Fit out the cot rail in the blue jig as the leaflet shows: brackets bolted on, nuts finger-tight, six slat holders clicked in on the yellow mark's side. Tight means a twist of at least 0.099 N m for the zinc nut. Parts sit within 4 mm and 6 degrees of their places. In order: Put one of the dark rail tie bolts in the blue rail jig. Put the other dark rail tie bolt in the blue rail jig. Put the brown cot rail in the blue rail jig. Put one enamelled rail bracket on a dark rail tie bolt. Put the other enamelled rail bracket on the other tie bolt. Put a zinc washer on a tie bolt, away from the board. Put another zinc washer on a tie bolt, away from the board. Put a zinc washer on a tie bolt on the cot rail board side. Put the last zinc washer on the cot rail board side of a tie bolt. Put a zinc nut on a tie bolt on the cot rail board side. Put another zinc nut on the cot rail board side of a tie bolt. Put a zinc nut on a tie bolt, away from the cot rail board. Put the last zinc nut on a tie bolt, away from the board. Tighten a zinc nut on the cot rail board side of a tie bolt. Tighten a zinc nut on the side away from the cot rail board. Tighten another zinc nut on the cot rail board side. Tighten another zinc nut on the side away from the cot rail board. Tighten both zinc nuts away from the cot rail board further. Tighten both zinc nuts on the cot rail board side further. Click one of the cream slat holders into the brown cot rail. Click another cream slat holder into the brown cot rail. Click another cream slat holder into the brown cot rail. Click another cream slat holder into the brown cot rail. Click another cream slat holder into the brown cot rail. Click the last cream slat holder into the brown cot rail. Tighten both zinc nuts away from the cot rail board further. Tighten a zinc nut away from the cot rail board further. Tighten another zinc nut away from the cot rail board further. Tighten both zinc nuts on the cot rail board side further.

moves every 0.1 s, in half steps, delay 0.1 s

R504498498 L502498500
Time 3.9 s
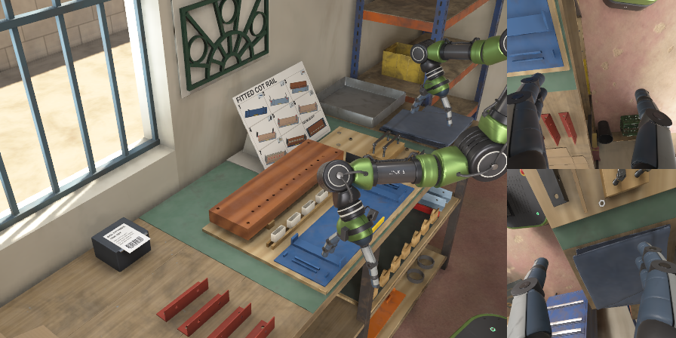C533 R658723683500600500436500577126t500425646i512574647m488574647e700637635 L554724488500600500564500423126t500575645i512426647m488426647e628660510

B501503501
B504511505
R500498498 B507523511
B511534516
B514544520
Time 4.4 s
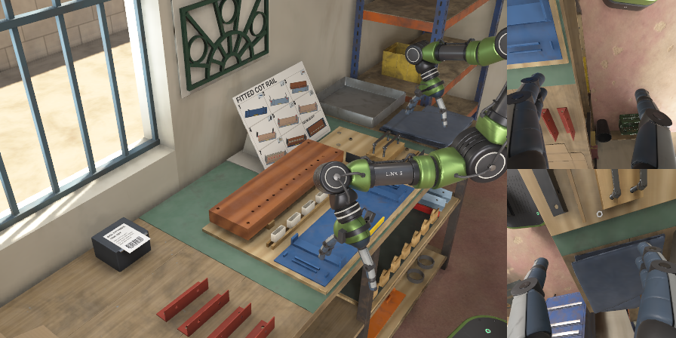C533 R651723680500600500434500575126t500425646i512574647m488574647e694637633 L550722483500600500566500425126t500575645i512426647m488426647e624659507

B516552524
B517557527
B517559528
B517559528
B517557527
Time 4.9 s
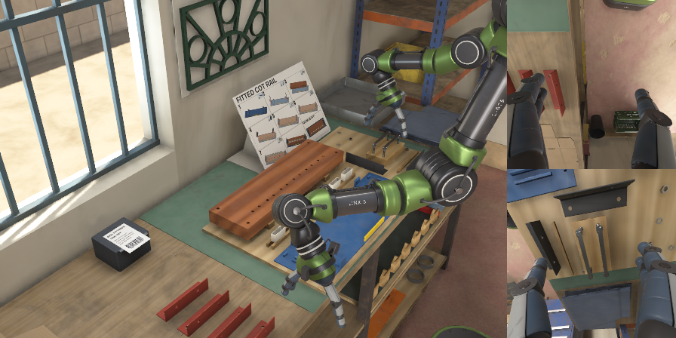C533 R608723660500600500427500569126t500425646i512574647m488574647e659637619 L527724455500600500573500431126t500575645i512426647m488426647e601659487

B516553525
B514546522
B512538518
B509527513
B505516508
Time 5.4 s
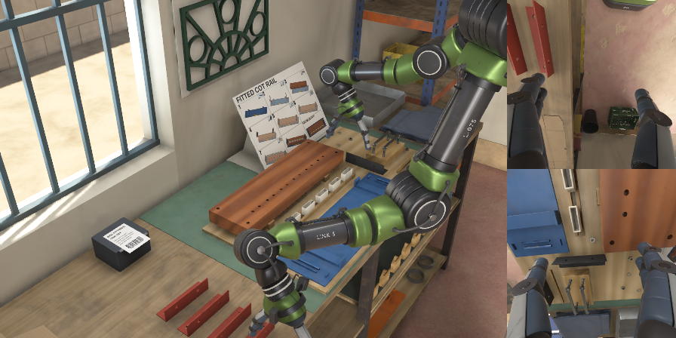C533 R574723641501600500422500563126t500425646i512574647m488574647e626637603 L510724429501600500578500437126t500575645i512426647m488426647e580660467

hold
hold
hold
hold
hold
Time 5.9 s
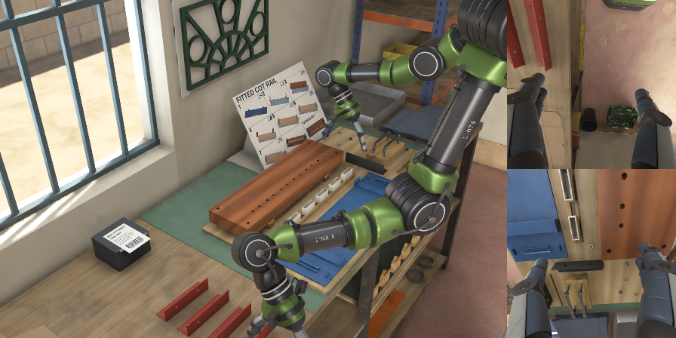C533 R572723639500600500422500562126t500425646i512574647m488574647e622637600 L510723427500600500578500438126t500575645i512426647m488426647e578660463

hold
hold
hold
hold
hold
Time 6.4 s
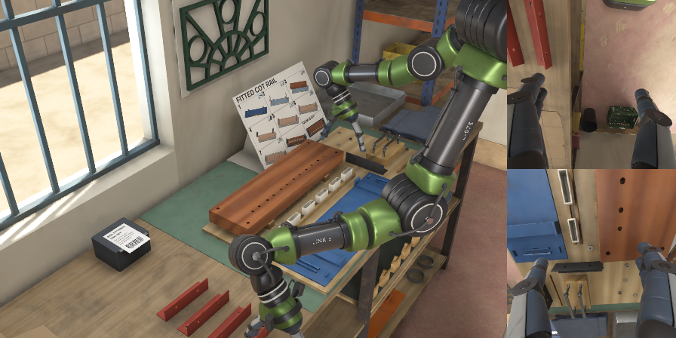C533 R571723639500600500422500562126t500425646i512574647m488574647e621637600 L509724427500600500578500438126t500575645i512426647m488426647e577659463

Lt500503499i500497499m500497499
Lt500512494i500488494m500488494
Lt500521487i500479488m500479488
Lt500524483i500476484m500476484
Lt500518486i500481486m500481486
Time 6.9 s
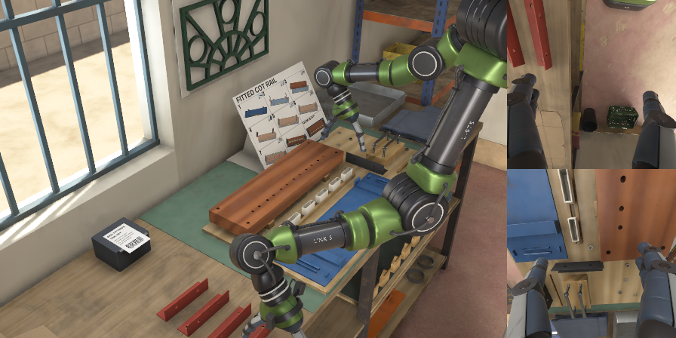C533 R571723639500600500422500562126t500425646i512574647m488574647e621637600 L509724427500600500578500438126t500589638i512412640m488412640e577659463

hold
hold
hold
R502500514508508503500t500502500i500498500m500498500 L506494517502512502500t500498502i500503502m500503502
R502502532515518506500t500511500i500489500m500489500 L510488533506524503500t500488508i500512508m500512508
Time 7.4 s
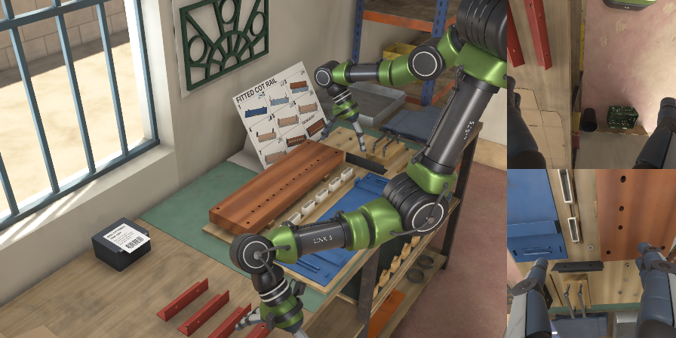C533 R571723639500600500422500562126t500425646i512574647m488574647e621637600 L509724427500600500578500438126t500603627i512399629m488399629e577659463

R506504553525532509500t500512500i500488500m500488500 L518480558509540505500t500487509i500513509m500513509
R517504566531544510500t500511500i500489500m500489500 L523472577513552506500t500489507i500512508m500512508
R534500574535560508500t500510499i500490499m500490499 L529466602517566506500t500490507i500509506m500509506
R554494575538572504500t500511500i500489500m500489500 L532460622523576507500t500488508i500508505m500508505
R564488574536582502500t500511500i500489500m500489500 L537456637528580505500i500507505m500507505
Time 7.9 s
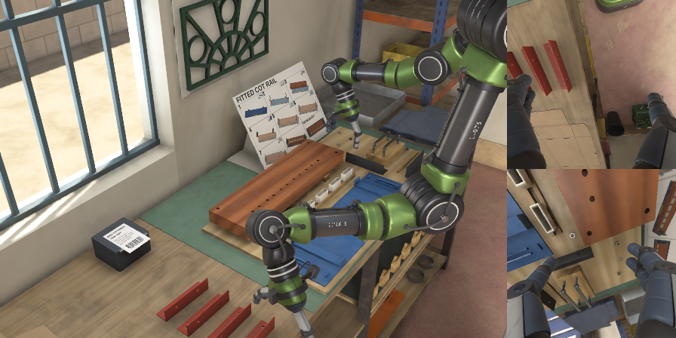C533 R574724652498598520443482580099t500441646i512557647m488557647e626640600 L512719442498600509552509415126t500588638i512414639m488414639e587662468

R573484569534586502500t500512500i500488500m500488500 L538454643534580504500t500495503i500507504m500507504
R573482563534588506500t500511500i500489500m500489500 L538454645540576503500t500497501
R574482557531588508500t500511500i500489500m500489500 L538454647546572501500t500487505i500512505m500512505
R573480547529588511500t500511500i500488500m500488500 L538454647552566502500t500497502i500504502m500504502
R574478541527590513500t500512500i500488500m500488500 L538454647556560502500t500488505i500510504m500510504
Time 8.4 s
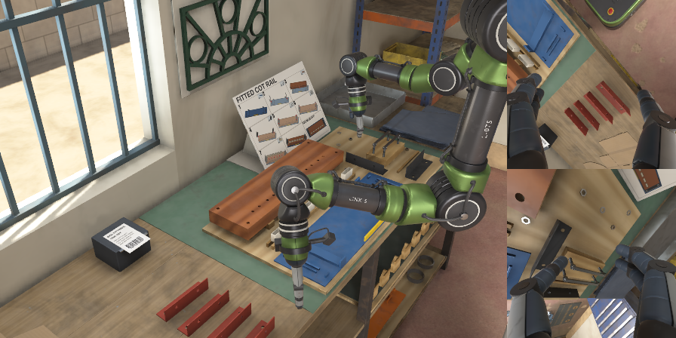C533 R589721666515591540501460591067t500457646i512541647m488541647e637648597 L520709473507594534499534406126t500575645i512425645m488425645e601664472

R573476530522590517500t500512500i500488500m500488500 L538454647563552499500t500506498i500496498m500496498
R570474522518590520500t500512500i500488500m500488500 L536454647569548496500
R561470509511588527500t500513500i500488500m500488500 L533454649574542488500
R553468498508584535500t500505499i500496499m500496499 L533456649576540482500i500497499m500497499
R543466491503582541500t500516495i500488497m500488497 L533456649575538474500
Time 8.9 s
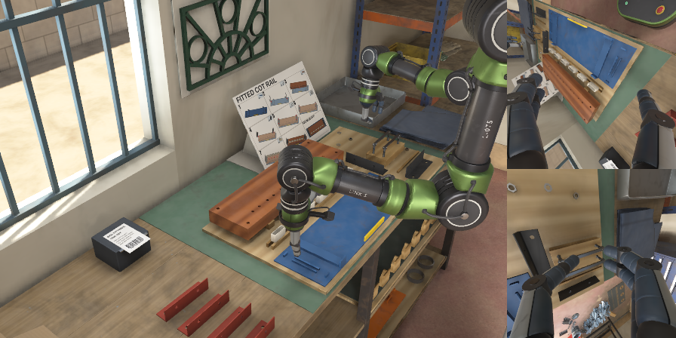C533 R603715672528589537562454564032t500475646i512524647m488524647e648654593 L528700506528570566470572437126t500578644i512423644m488423644e602664472

R540466486501582544500t500502500i500498500m500498500 L533458649576540470500
R538466486497584544500t500514495i500489497m500489497 L531456648574540468500
R538466486495584540500t500497502i500500501m500500501 L531458650574540468500
R538466486494586538500t500507498i500494499m500494499 L533458651576536472500
R538466486490586533500t500494503i500503502m500503502 L533458649577528481500
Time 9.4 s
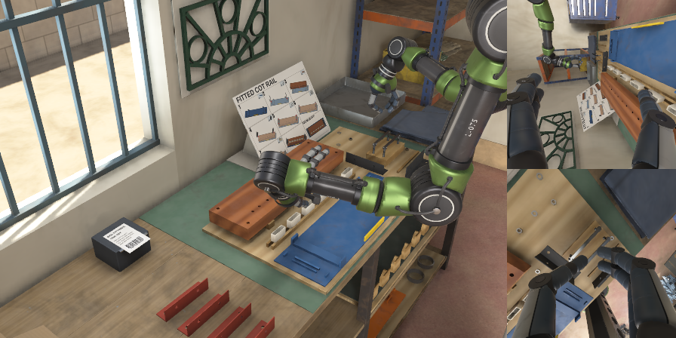C533 R611708669517596521597480513014t500485643i512516645m488516645e659659585 L535690538560521577477597492126t500579643i512422644m488422644e591663475

R538468484488586531500 L531460636572516490500
R536470484487582527500 L527464618565504497500
R534472486487574523500 L524472593552498500500
R528476487488564517500 L516478570540496501500
R521480490490552513500 L509486541524496501500
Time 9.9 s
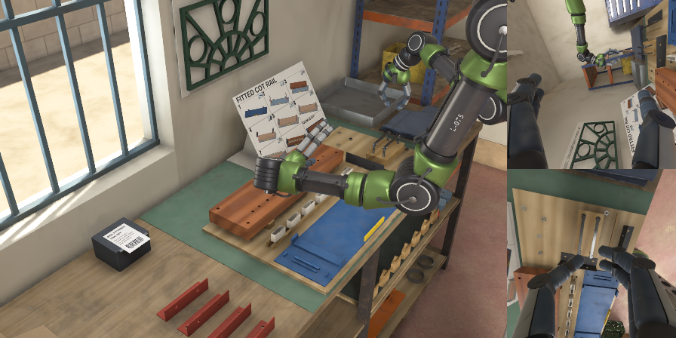C533 R618702666505600506590498456021t500480645i512519647m488519647e665662578 L541682564569482571482590540126t500579643i512422645m488422645e584661481

R515486494491538509500 L502494518512496499500
R509490495495522506500 L500498504
hold
hold
R502498498
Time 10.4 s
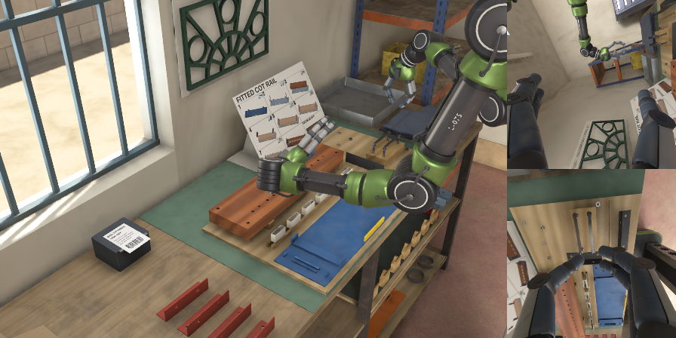C533 R621700665500600500578500438021t500480645i512519647m488519647e667662576 L542681568567477570482587547126t500579643i512422645m488422645e583661483

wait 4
R502498496 L502498496
R502496496
hold
hold
hold
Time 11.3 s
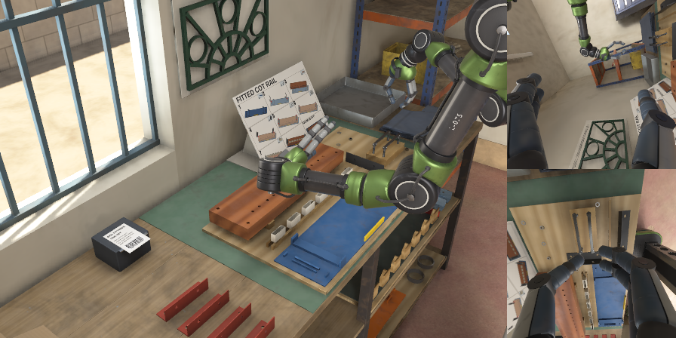C533 R621700665500600500578500438021t500480645i512519647m488519647e667662576 L542680568567477570482587546126t500579643i512422645m488422645e584661483

R500500498
R500508498e498508502 L500506498e498508502
R500520498e500522502 L500520498e498522502
R502538498e500538502 L500538498e498538502
R502554498e500548500 L502554498e496548502
R502564498e500552500 L502564498e496552502
R500560498e500554500 L502562498e496552502
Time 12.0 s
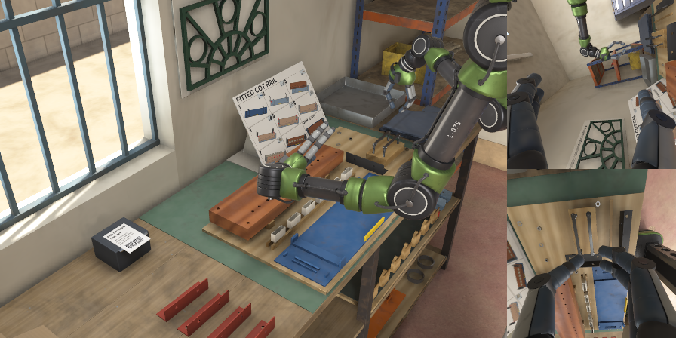C533 R621705665500600500578500438021t500480645i512519647m488519647e667667576 L542686568567477570482587546126t500579643i512422645m488422645e583666483

R500554498e500554502 L500554498e498552502
R500552498e500554502 L500552498e498552502
R502552498e500554502 L500552498e498552502
R502552498e500552502 L502552498e498552502
R502550498e500552502 L502548498e498552500
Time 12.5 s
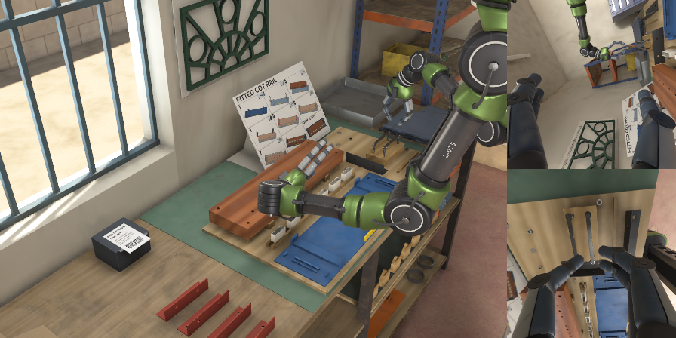C533 R621718665500600500578500438021t500480645i512519647m488519647e667679575 L542699568567477570482587546126t500579643i512422644m488422645e583677483

R500546498e498552502 L502546498e500552500
R500538498e498552504 L502538498e500554500
R500524498e497538506 L500524498e500538500
hold
hold
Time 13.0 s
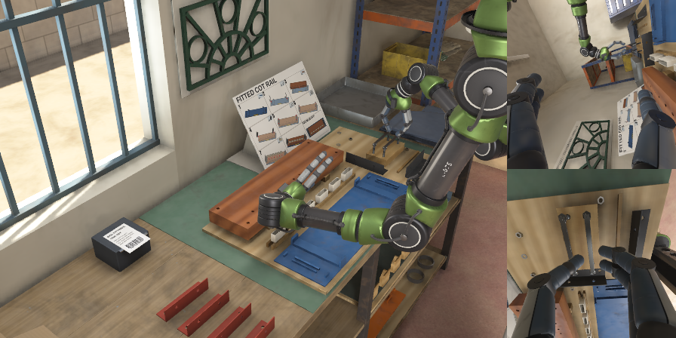C533 R621727665500600500578500438021t500480645i512519647m488519647e667690575 L542708568567477570482587546126t500579643i512422645m488422645e583688483

hold
R500522498
R498542500500502500500 L502500498
R498552500
R498546500
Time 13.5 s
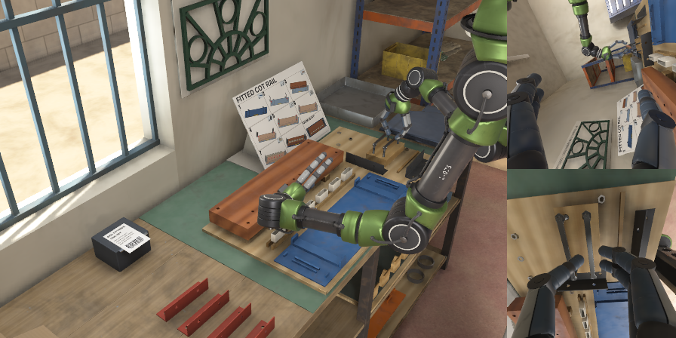C533 R621732665500600500578500438021t500480645i512519647m488519647e667690575 L542708568567477570482587546126t500579643i512422645m488422645e583689483

R500530498
hold
hold
hold
hold
Rt500505500i500495500m500495500
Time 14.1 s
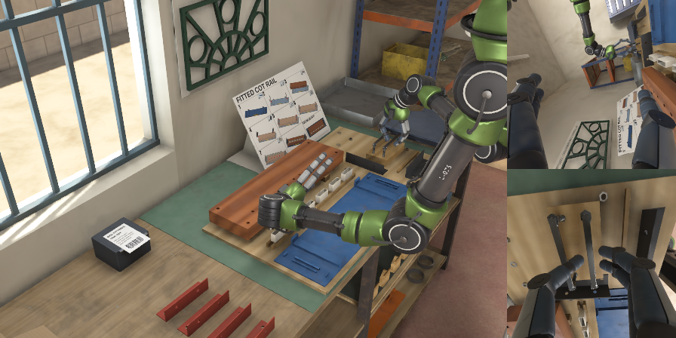C533 R620737665500600500578500437021t500480645i512519647m488519647e667691574 L542708568567477570482587546126t500579643i512422645m488422645e584689483

hold
Rt500505500i500495500m500495500
Rt500505500i500495500m500495500
Rt500505500i500495500m500495500
Rt500505500i500495500m500495500
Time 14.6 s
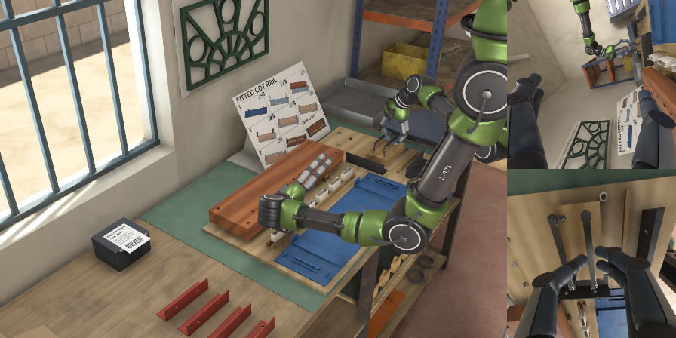C533 R620737665500600500578500437009t500487646i512513647m488513647e667691574 L542708568567477570482587546126t500579643i512422645m488422645e584689483

Rt500503500i500494500m500494500
Rt500504498i500497498m500497498
Rt500510495i500493496m500493496
Rt500516492i500490495m500489495
Rt500516492i500488495m500488495
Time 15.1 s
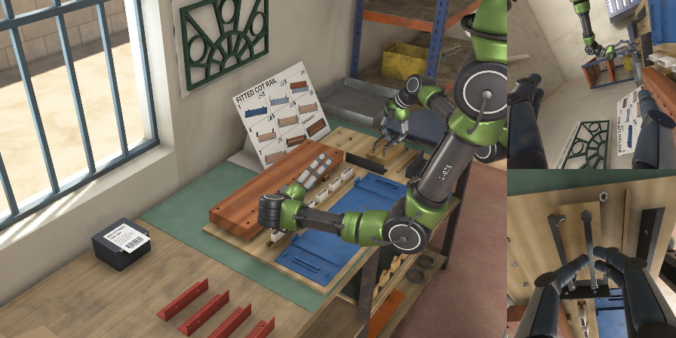C533 R620737665500600500578500437004t500489645i512510646m488510646e667691574 L542708568567477570482587546126t500579643i512422645m488422645e583689483

Rm500488495
Ri500488495
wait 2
R500466500
R498432498498498500500
R489406489496494502500
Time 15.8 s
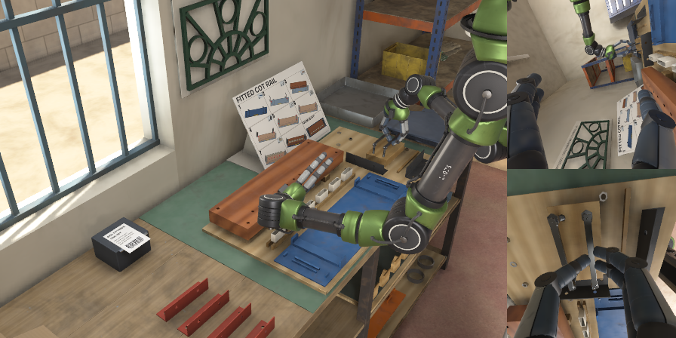C533 R620736665500600500578500437003t500490645i512510646m488511647e667691575 L542708568567477570482587546126t500579643i512422645m488422645e584689483

R475402471489486505500
R450414444479474510500
R426428421470460513500
R408438405462452516500
R399440396460448520500
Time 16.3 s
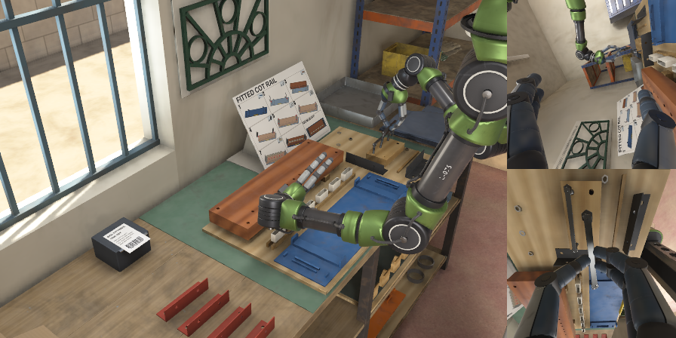C533 R613718657496599490585498448003t500490644i512510646m488511647e664689579 L542708568567477570482587546126t500579643i512422645m488422645e583689483

R396444392456448519500t500513494m500487494
R394450389454450517500
R392456387452452513500
R390460387451454509500
R388464385451454505500
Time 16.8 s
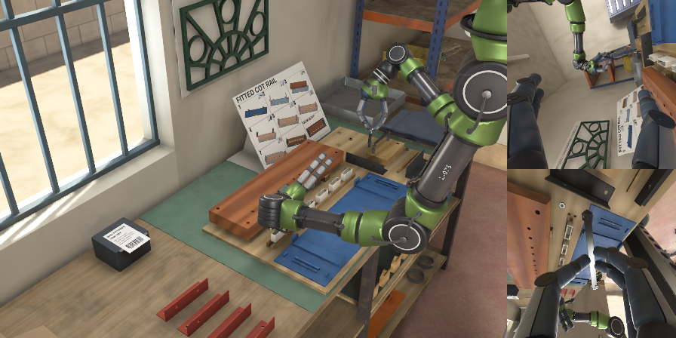C533 R591707634495591459599498483003t500490644i512510646m488510646e656686586 L542708568567477570482587546126t500579643i512422644m488422645e584689483

R388468385451454503500
R387476382452458501500
R387482382450460496500
R388486385453464493500
R396488392455466491500
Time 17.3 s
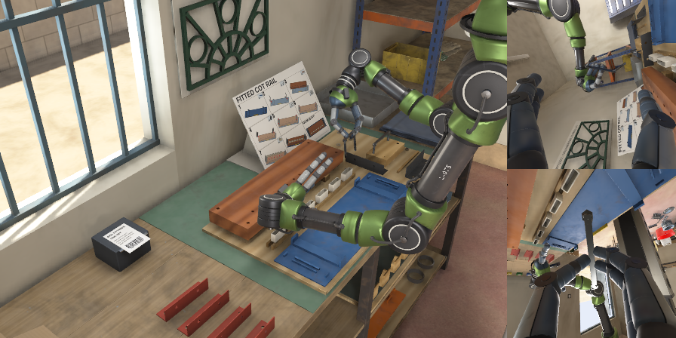C533 R568701610513571431599498516003t500490644i512510646m488510646e639679592 L542708568567477570482587546126t500579643i512422645m488422645e584689483

R412492407463474492500
R432494428470480495500
R459496453482488498500
hold
hold
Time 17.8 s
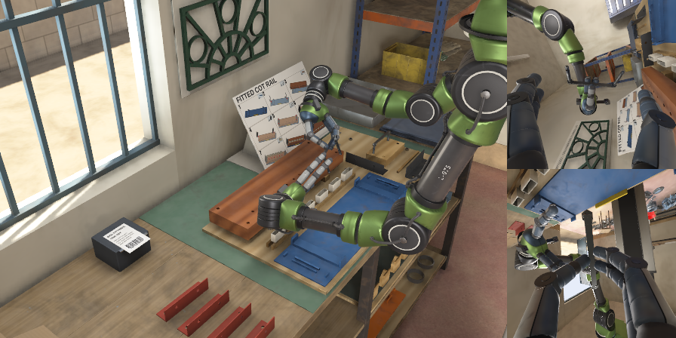C533 R551698591531551420593500536003t500490644i512510646m488510646e622668594 L542708568567476570482587546126t500579643i512422645m488422645e584689483

hold
hold
hold
L516492522500506504500
L531486544501512508500
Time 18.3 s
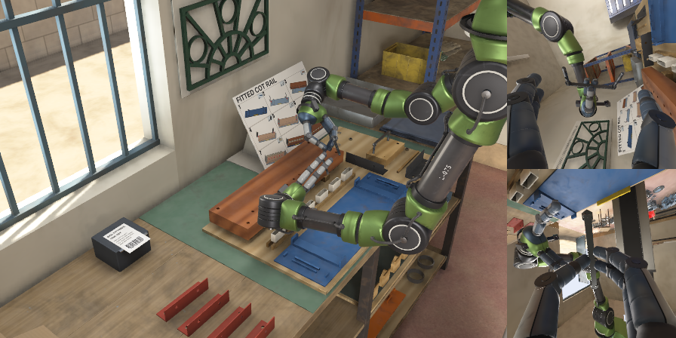C533 R550698590532550419593500537003t500490644i512510646m488510646e621668594 L542708568567477570482587546126t500579643i512422645m488422645e584689483

L544482557501514508500
L546482556501512506500
Ri500487494 L547482550500508504500
L544484539
L532490524
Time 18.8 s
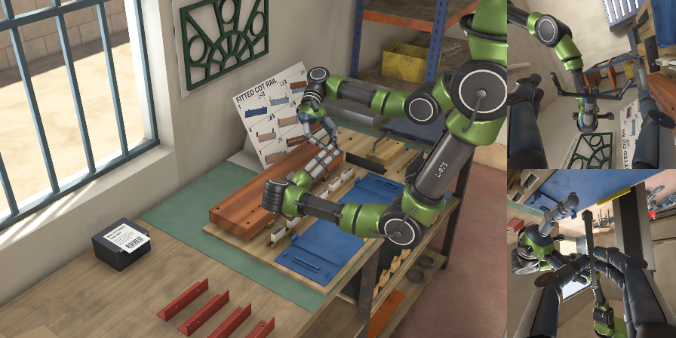C533 R550699590532550419593500536003t500490644i512510646m488510646e621668594 L549705578574479564482586548126t500579643i512422645m488422645e583688486

hold
L506498503
hold
hold
hold
Lt500495502i500505502m500505502
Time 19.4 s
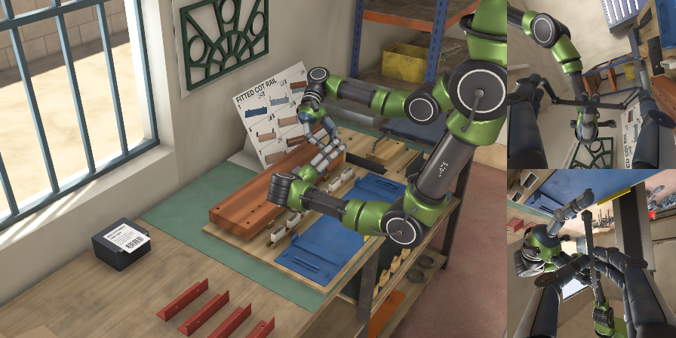C533 R550699590532550419593500536003t500490644i512510646m488510646e621668594 L553704581574480564482586548126t500579643i512422644m488422645e585689487

Lt500494502
L502498498t500495502i500505502m500505502
Lt500494501i500504501m500504501
Lt500494500i500506500m500506500
hold
Lt500501500i500505500m500505500
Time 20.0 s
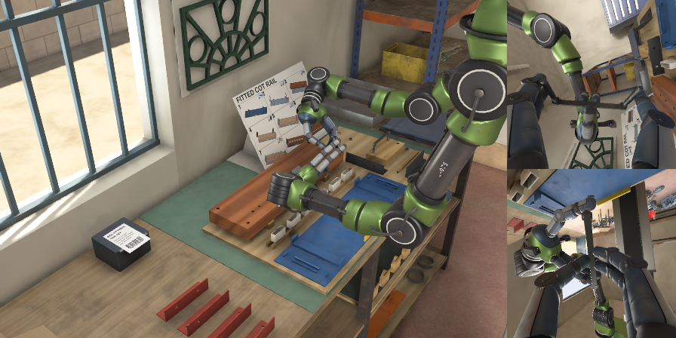C533 R550698590531550419593500536003t500490644i512510646m488510646e621668594 L553704581574480564482586548124t500571646i512429647m488429647e585689487

Lt500496501i500503501m500503501
Lt500486504i500509503m500509503
Lt500475504i500515504m500516504
Lt500473504i500518504m500519504
Li500519503m500520503
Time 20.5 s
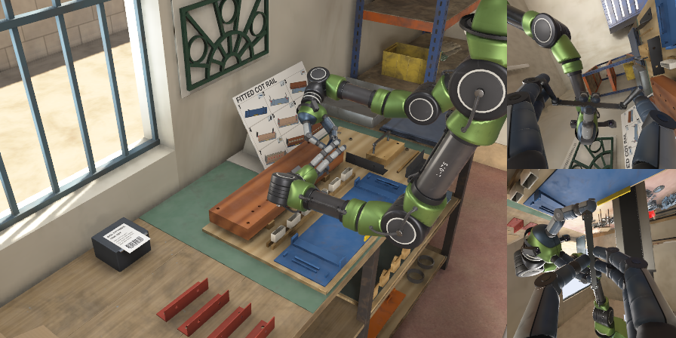C533 R550698590531550419593500536003t500490644i512510646m488510646e621668594 L553704581574480564482586548117t500567646i512433647m488432647e585689487

Lt500475503
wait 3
Rt500509496i500490496m500490496
Rt500503499i500497499m500497499
Rt500499500i500501500m500501500
Rt500498500i500502500m500502500
Rt500497500i500503500m500503500
Rt500496500i500504500m500504500
Rt500493500i500506500m500507500
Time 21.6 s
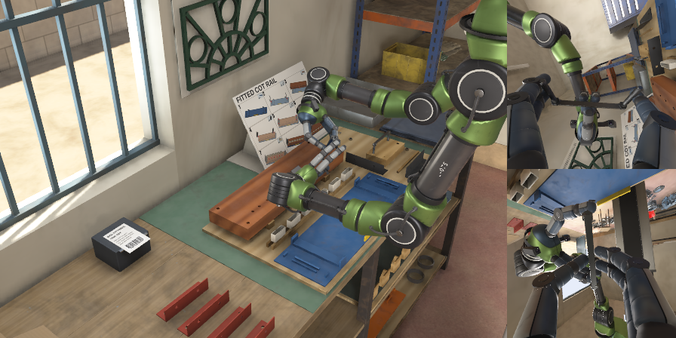C533 R550698590531550419593500536009t500487645i512513647m488513647e621668594 L553704581574480564482586548116t500567646i512434647m488433647e585689487

hold
Ri500504500m500504500
hold
Rt500499501
hold
R502496502
R494486521
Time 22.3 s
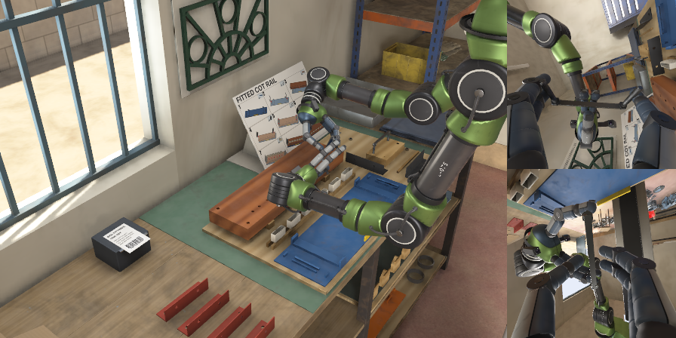C533 R550698590532550419593500536022t500480646i512519647m488519647e621668594 L553704581574480564482586548116t500567646i512434647m488433647e585689487

R489474545502502500500
R500474568510506497500
R525486579521510494500 L500498498500500502500
R556504589533518490500 L499500492495506507500
R584516598546524485500 L496500483490510517500
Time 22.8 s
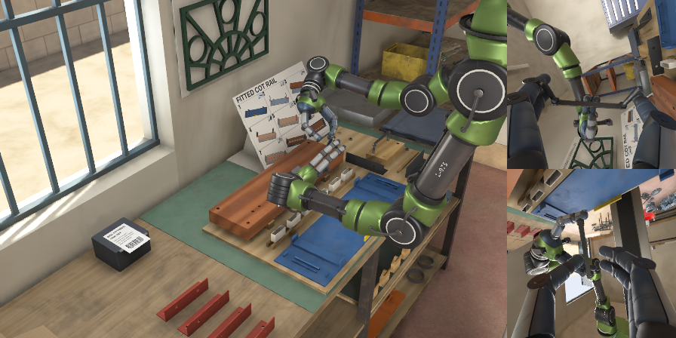C533 R550695602529555422594496533022t500480646i512519647m488519647e619664599 L553704581574480564482586548116t500567646i512434647m488433647e585689487

R601524604552528484500 L489502473481518528500
R608528609556532484500 L484504462476524537500
R610532611556534486500 L479506453469530547500
R612532611556538486500 L478508447464536554500
R612532611555540490500 L476508445461538560500
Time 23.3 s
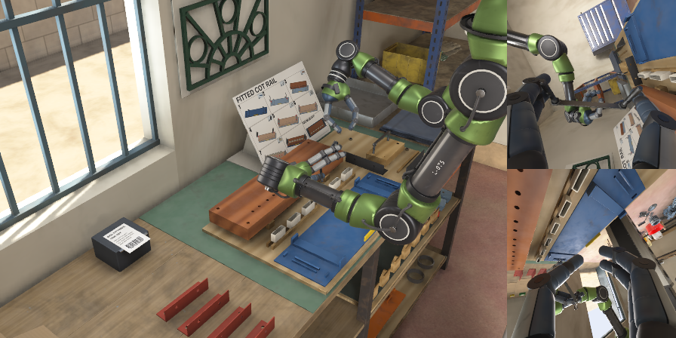C533 R571702626520579442598479505022t500480646i512519647m488519647e634673599 L550706574585509553467587538116t500567646i512434647m488433647e581687489

R612532611555542492500 L478508443461538562500
R614534614555544496500 L478508443463536564500
R614534614555544498500 L480508443464536566500
R614534612552546502500 L480508443466536569500
R610536609552546504500 L480510443464536568500
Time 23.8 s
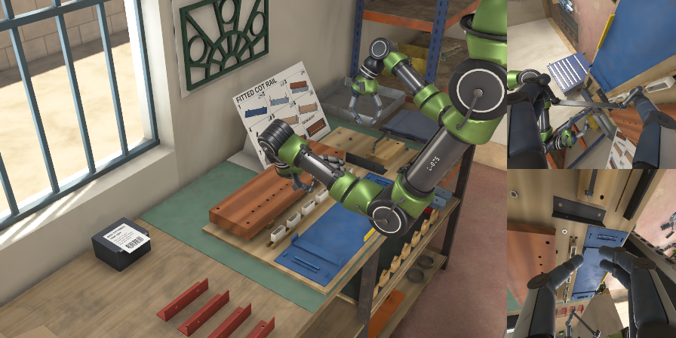C533 R594709651509595471592481466022t500480646i512519647m488519647e649682594 L545710562579558521438574527116t500567646i512434647m488433647e578686493

R603550604548544505500 L482510444462538566500
R592566593542540507500 L482512444459538564500
R563580564530528505500 L482514442453538559500
R535584532 L482516442449536557500
R511562509 L481518437449530561500
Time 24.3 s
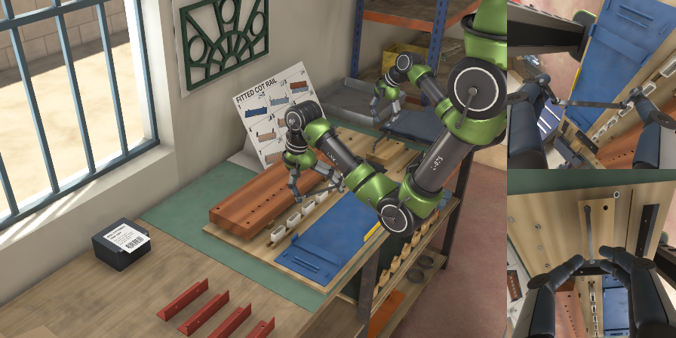C533 R612722671500600498579499438022t500480646i512519647m488519647e661687586 L540713549544588482417548528116t500567646i512434647m488433647e584687494

R502534498 L479520433452526565500
L480522431458524570500
L482522430462526570500
L483520434460532568500
L485520438457536564500
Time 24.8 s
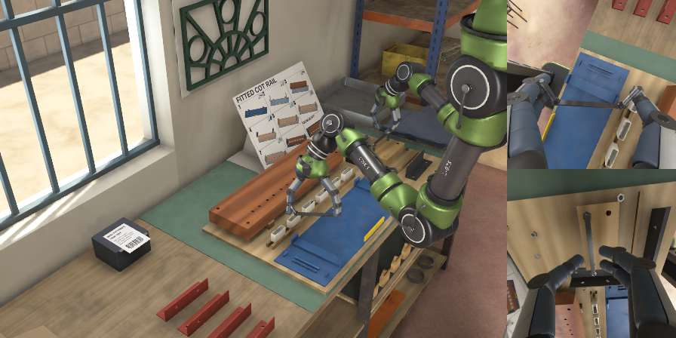C533 R613728671500600500578500438022t500480646i512519647m488519647e662688583 L535718534495586449407515534116t500567646i512434647m488433647e595690487

L486520448454540553500
L487522454453540543500
L490532463458536533500
L493546469465530526500
L496564479476520517500
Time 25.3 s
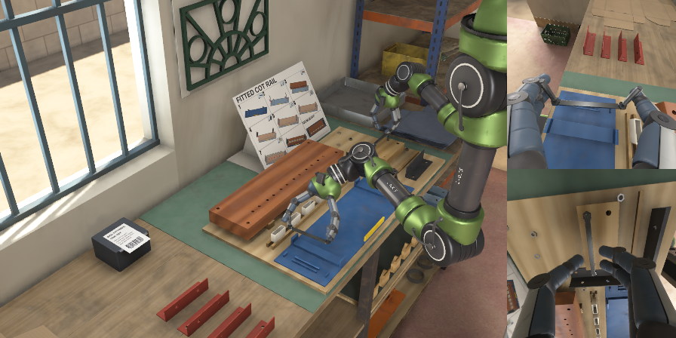C533 R613728671500600500578500438022t500480646i512519647m488519647e662688583 L531722524453557432418499557116t500567646i512434646m488432647e605692473

L497576488485512510500
L499582494m500521504
L500578496
L500554498
hold
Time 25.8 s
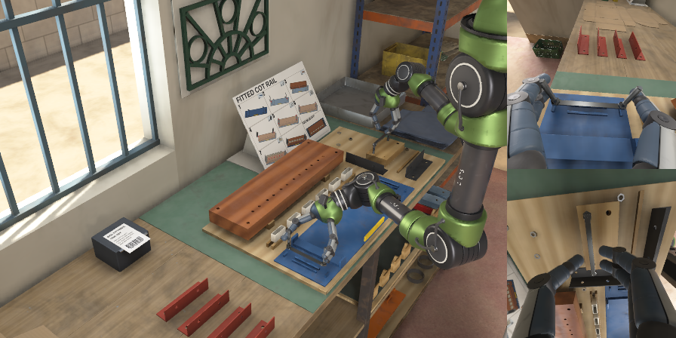C533 R613728671500600500578500438022t500480646i512519647m488519647e662688583 L530738522445547431422500562116t500567646i512434646m488432647e606692471

hold
hold
hold
L501506494502500498500
L501514494
L501518494502500496500
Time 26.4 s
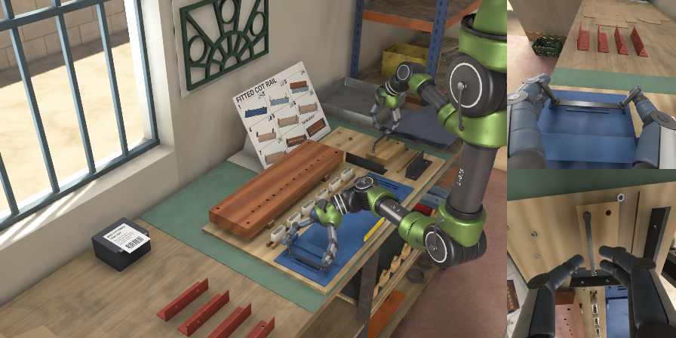C533 R613728671500600500578500438022t500480646i512519647m488519647e662688583 L530741522445548431422500562116t500567646i512434646m488432647e605692472

L500518496
L500516496
L500514496
L500510498
hold
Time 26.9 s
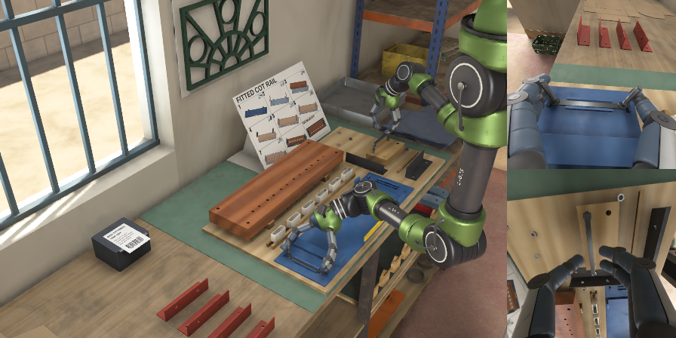C533 R613728671500600500578500438022t500480646i512519647m488519647e662688583 L530744521446549432422501562116t500567646i512434646m488432647e605692472

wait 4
Lt500481503i500515503m500517503
Lt500493502i500506502m500507502
Lt500501500i500499500m500499500
Lt500502500i500498500m500498500
Lt500503500i500497500m500497500
Lt500503501i500497501m500496501
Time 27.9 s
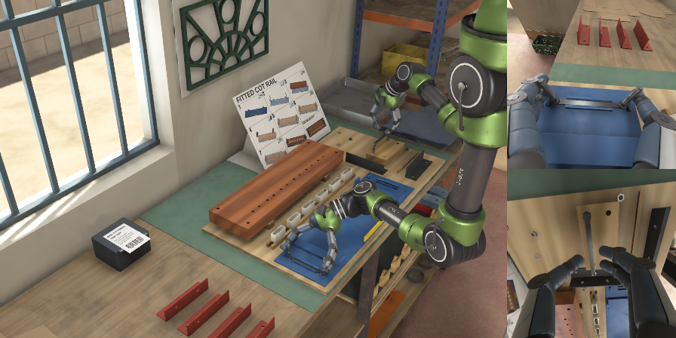C533 R613728671500600500578500438022t500480646i512519647m488519647e662688583 L530745522446549432422501562121t500569645i512431646m488430646e605692472

Lt500510498i500491498m500491497
Lm500494498
Lt500506498i500495498
hold
L504498500
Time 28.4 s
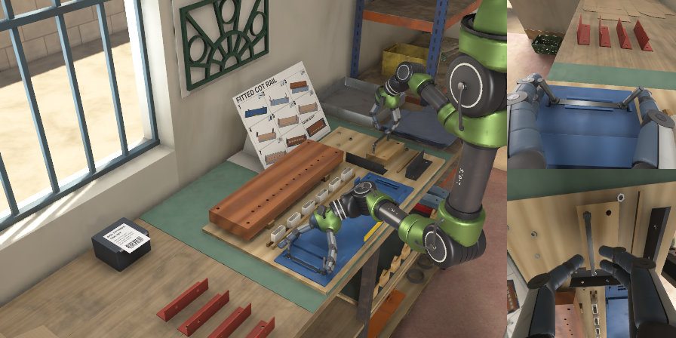C533 R613728671500600500578500438022t500480646i512519647m488519647e662688583 L530745521446549432422501562126t500579644i512422644m488422645e605692472

L516484516
L530464534
L534430540
L527400531502500500500
L516386522513494491500
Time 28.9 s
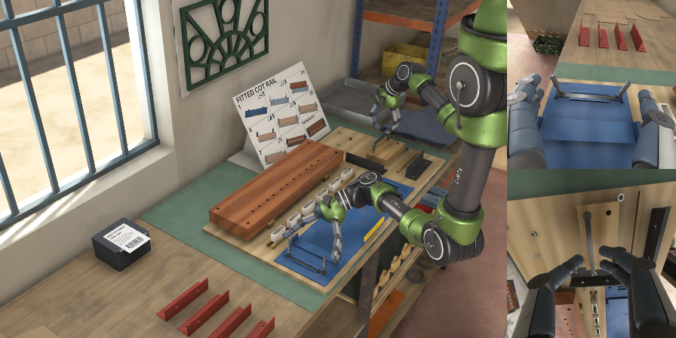C533 R613728671500600500578500438022t500480646i512519647m488519647e662688583 L534738527446549432422501563126t500579643i512422644m488422645e605692473

L508390517526486483500
R500498498 L504416521544474471500
L501444528555468460500
L500466536560464448500
L501476540561466442500
